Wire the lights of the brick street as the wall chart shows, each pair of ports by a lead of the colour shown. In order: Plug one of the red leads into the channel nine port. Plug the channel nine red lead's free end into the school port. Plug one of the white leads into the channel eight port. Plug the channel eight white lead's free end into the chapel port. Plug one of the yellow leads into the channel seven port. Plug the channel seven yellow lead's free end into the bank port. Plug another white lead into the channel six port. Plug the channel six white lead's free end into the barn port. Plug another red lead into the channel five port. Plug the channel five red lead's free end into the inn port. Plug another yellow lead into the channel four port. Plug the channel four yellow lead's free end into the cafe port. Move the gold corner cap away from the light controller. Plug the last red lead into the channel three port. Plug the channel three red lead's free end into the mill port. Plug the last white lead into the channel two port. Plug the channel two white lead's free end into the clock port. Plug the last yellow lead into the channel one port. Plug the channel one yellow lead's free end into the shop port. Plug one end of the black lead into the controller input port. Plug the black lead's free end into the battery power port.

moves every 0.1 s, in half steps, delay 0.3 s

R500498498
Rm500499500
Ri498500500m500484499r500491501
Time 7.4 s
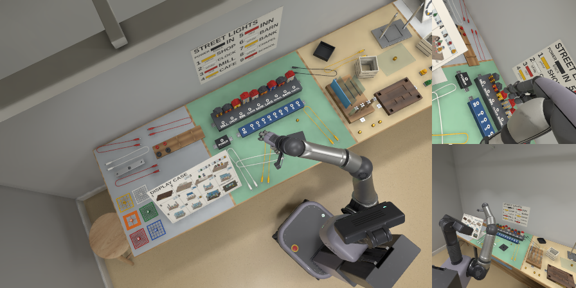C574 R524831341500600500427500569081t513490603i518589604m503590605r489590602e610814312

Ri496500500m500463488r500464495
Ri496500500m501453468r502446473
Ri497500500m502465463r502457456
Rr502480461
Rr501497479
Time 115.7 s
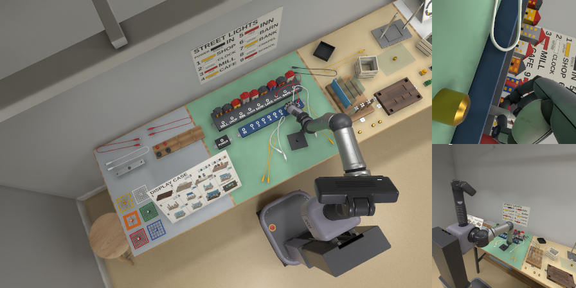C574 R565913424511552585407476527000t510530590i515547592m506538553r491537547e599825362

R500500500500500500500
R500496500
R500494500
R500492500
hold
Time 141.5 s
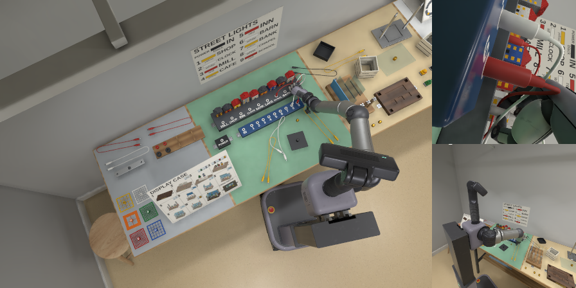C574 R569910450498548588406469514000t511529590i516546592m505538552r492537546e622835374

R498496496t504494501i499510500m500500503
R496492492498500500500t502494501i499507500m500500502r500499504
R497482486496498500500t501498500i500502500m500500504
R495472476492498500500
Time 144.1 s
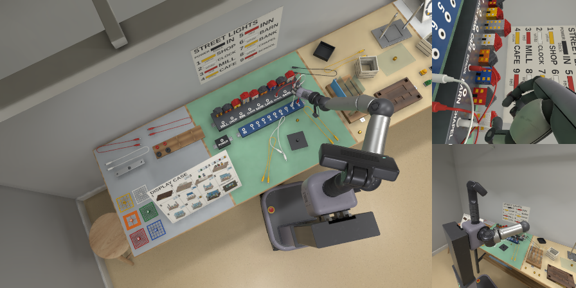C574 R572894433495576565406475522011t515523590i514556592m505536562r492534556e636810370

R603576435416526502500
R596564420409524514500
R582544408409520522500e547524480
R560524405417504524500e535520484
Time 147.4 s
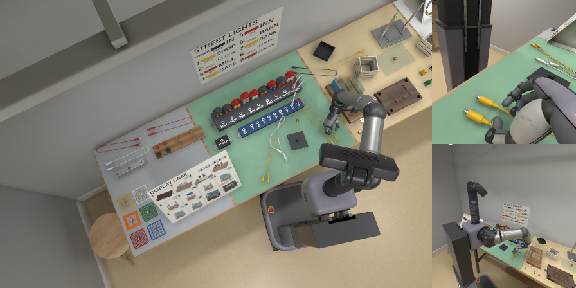C574 R617915380534580451418500443011t515523590i514556592m505536562r492534556e635825372

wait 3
R502504492500498500500
R509510486
R517522477502498502500
R521530471
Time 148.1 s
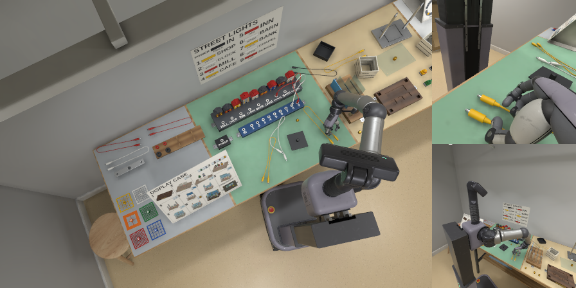C574 R618916380534580451418500443011t515523590i514556592m505536562r492534556e635826372

R519534473
R515534479
R509526484
R504518490
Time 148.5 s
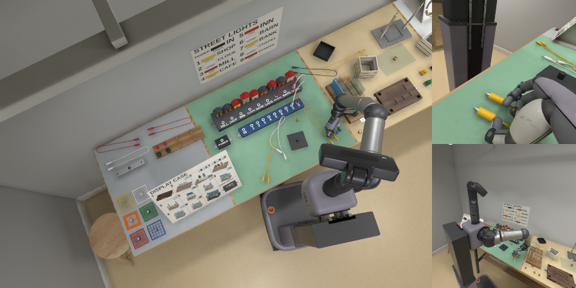C574 R620920376534581452418500442011t515523590i514556592m505536562r492534556e637827371

R504516492t500503500i500498501
R502514492t500504500i500498502
Rt500504500i500496501
Rt499504500i500495500
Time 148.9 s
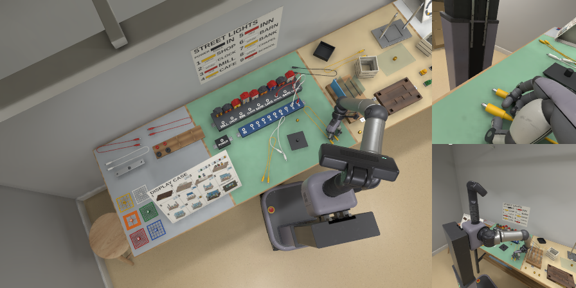C574 R622923375533581452418499442009t515523590i515552590m505536562r492534556e638829371

Ri500495500
Ri500495500
Rt500502498i501496498
Rt500510494i502489493m500500498r500500498
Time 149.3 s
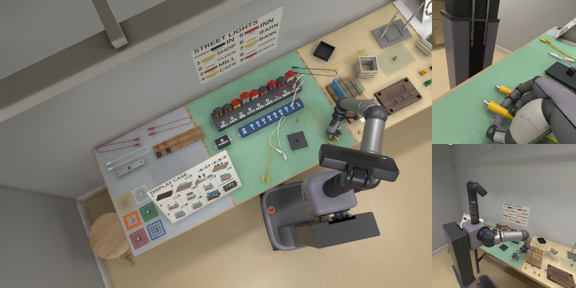C574 R622924374533582452418499442004t515527591i515550592m505536562r492534556e638830371

Rt502518489i504484488m500500497
Rt502519488i504483487r500500497
R502502498t503520488i504482488m500500497
R502494498r500500497
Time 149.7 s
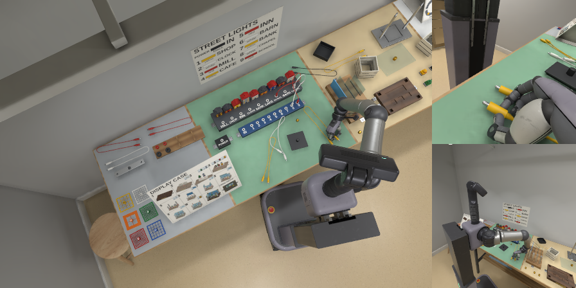C574 R622924374533582452418499442001t515528589i516547591m505536561r492534555e638830371

R502484498m500500497
R500464498i504482487r500500498
R498450498t502516491i503485490m500500497r500500498
R498448498t501512494i502489493r500500498
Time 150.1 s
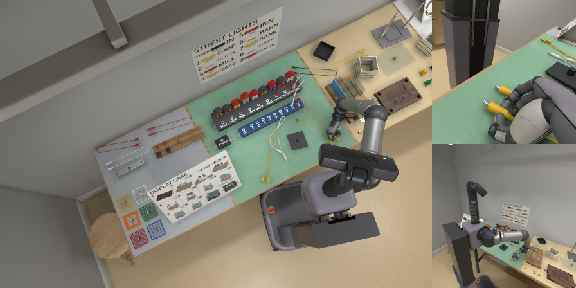C574 R622924374533581452418499442000t515529590i516547591m505536558r491534552e638830371

R498458498t501509496i501491496m500500498r500501498
Ri501491495m500501498r500501498
Rr500501498
hold
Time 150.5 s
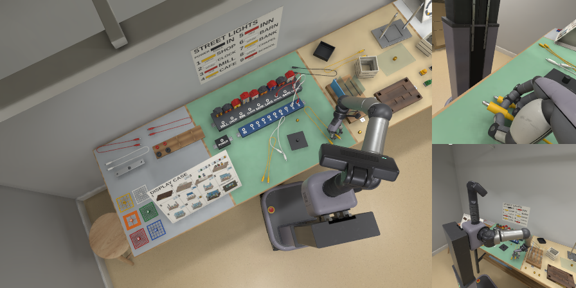C574 R622917374534581452418500442000t515529590i516547591m505536555r491534550e640824371

R498496498
Rr500501499
hold
R496498502502502502500
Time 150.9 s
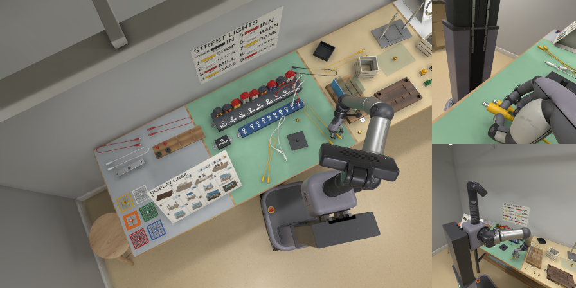C574 R622915374534581452418500442001t514528590i516547591m505537553r491535547e641821370

R490496508508504506500
R475494515517508513500
R461492524529516521500
R446492534539522528500
R436488541549528532500
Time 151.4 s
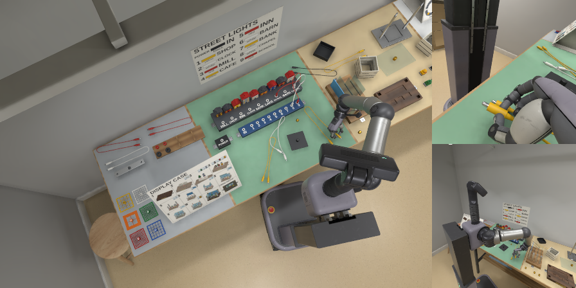C574 R622914374532582453418499443001t514528590i516547591m505537553r491536547e641821370

R430488545552530534500t502512494i502490494
R426486549556532535500t503514492i503488492
R426486549559534533500t503516491i503486491
R426486549561534531500t503518489i503484489
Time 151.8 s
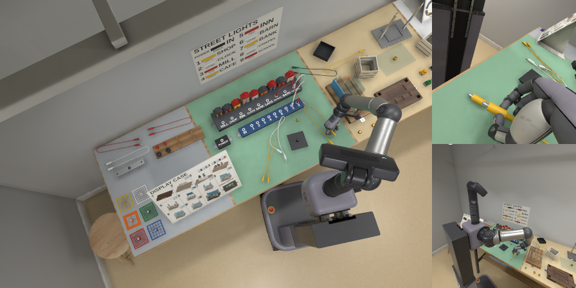C574 R615914379519592464413498450001t514528590i516547591m505537553r491536547e647817367

R426486549561536527500t503519488i504483487
R426486549561536525500t503520487i504482486
R426488549561536523500
R426488549561538521500
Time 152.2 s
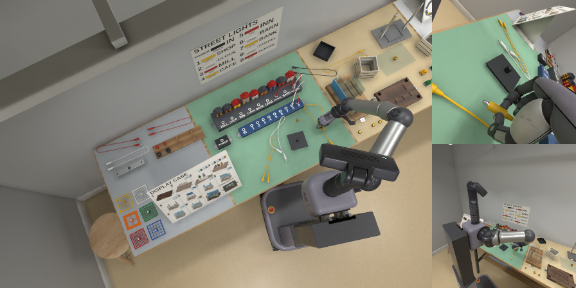C574 R601912389494600498406493467000t515529590i516547591m505537553r491536547e656816361

R426490547561538517500
R428490547561540513500
R426488549562540511500
R424488551560542509500
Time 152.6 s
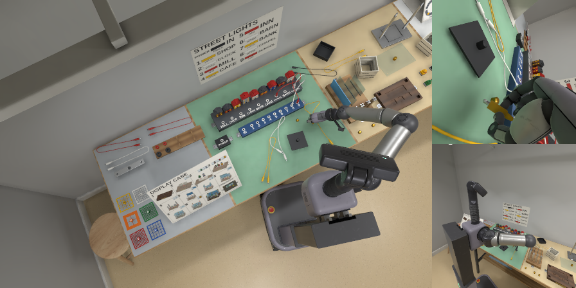C574 R588910398483593534402488484000t516529590i516547591m505537553r491536547e662822357

R419486552556538507500
R413488552548534506500
R414488550536526504500e418554536
R422490544524516503500
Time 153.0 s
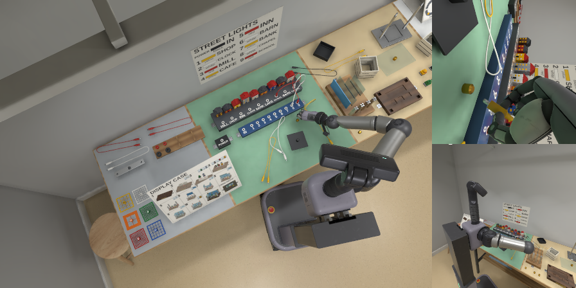C574 R576908408489574566401484501000t516529590i516547591m505537553r491536547e661836357

R438492535
R457496522506504500500t503518489i504483488m500501499
R473498513t502516491i503485490
Rt501511494i502489493r500501499
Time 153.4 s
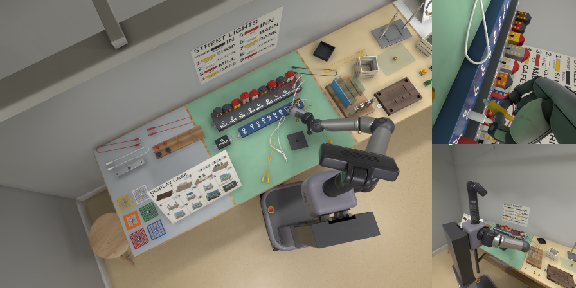C574 R565906416499559581403480513000t516530590i516547591m505537553r491536547e649845363

R494498502t501508496i502492496
hold
Ri501491495r500500501
hold
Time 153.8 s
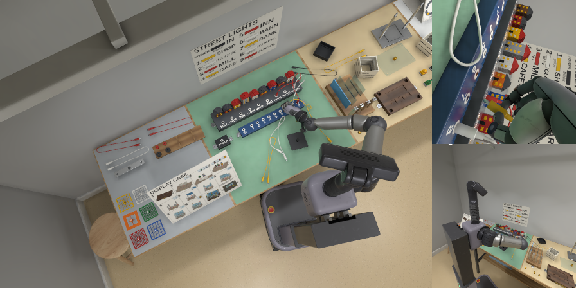C574 R558905420501556583403479515001t516529590i516547591m505538552r491536546e643847365

hold
Ri497491494
hold
hold
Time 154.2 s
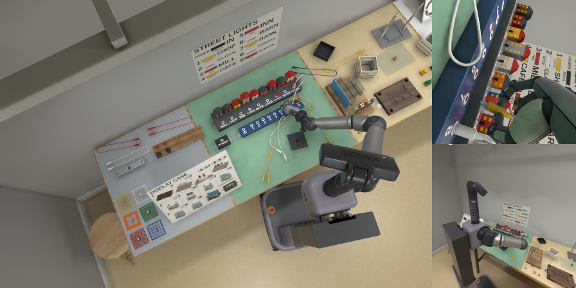C574 R557905420501555583403479515002t516528590i521546592m505538552r491537546e643847365

Rt503510495i495491494
hold
hold
hold
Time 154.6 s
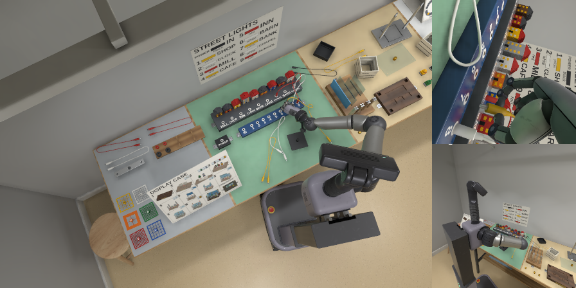C574 R557905420501555583403479515001t515529590i522545591m505538552r491537547e643847365

hold
hold
hold
Rt504510495
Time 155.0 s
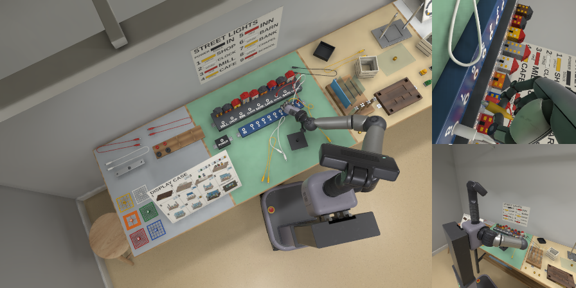C574 R557905420501556583403479515001t516528590i519546591m505538552r491537547e643847365

hold
hold
hold
hold
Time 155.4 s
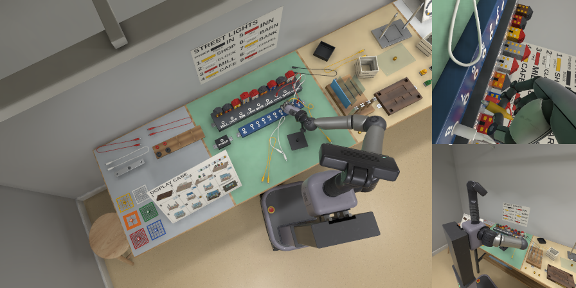C574 R558905420501556583403479515002t516528590i519546591m505538552r491537547e643847365

hold
R500502502
R500508506
R502514510500500498500
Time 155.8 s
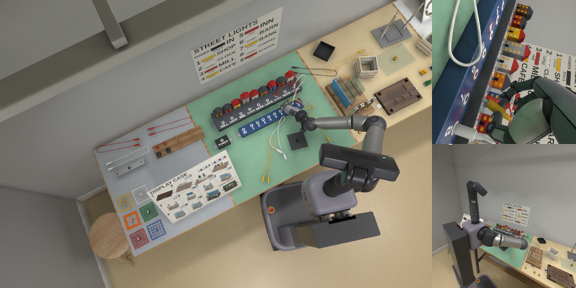C574 R558905420501556583403479515002t518528590i519547592m505538552r491537547e643847365

R502520510
R502520508
R500518504
R498516500
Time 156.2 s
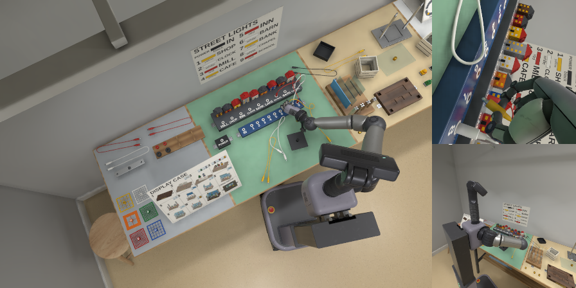C574 R558906421501555583403479514002t519528590i519546592m505538552r491537547e643847365

R498514498
R498510498
hold
R498504498t501511495i499489493
